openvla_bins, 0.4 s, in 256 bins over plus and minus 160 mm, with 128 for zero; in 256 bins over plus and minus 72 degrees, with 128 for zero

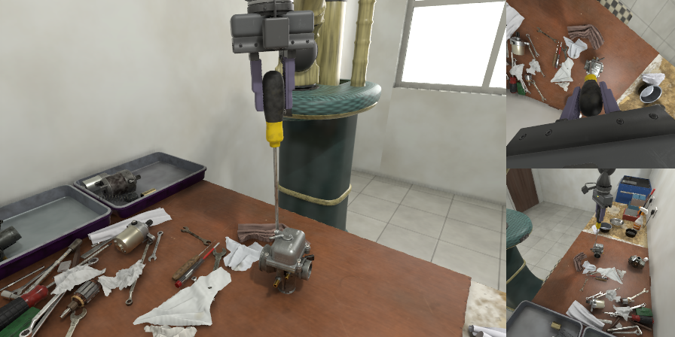R 31 -103 462, 6 92 39, 99 -10 8, 33. Camera 437, -3 -91 -41

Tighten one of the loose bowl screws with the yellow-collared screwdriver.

130 127 128 129 143 134 54
